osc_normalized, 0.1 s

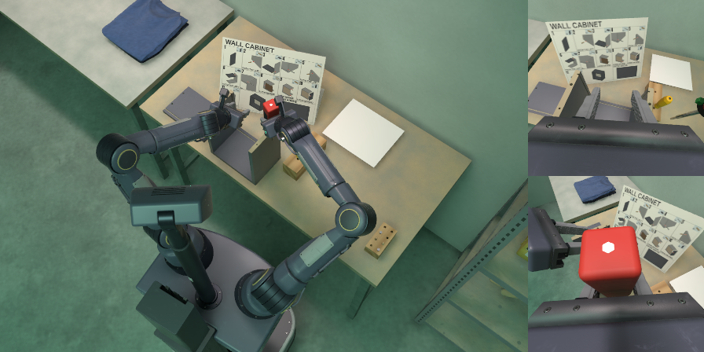R 535 94 420, 38 65 -66, 86 -51 0, 42. L 536 220 377, 76 2 -65, 3 -100 0, 50. Base. Camera -276 -446 1924, 37 26 -89, 52 -85 -4

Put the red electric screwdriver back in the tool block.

[0.004, 0.001, -0.002, 0.000, 0.000, 0.000, 0.42, 0.003, 0.000, -0.003, 0.000, 0.000, 0.000, 0.09, 0.132, -0.139, 0.072]
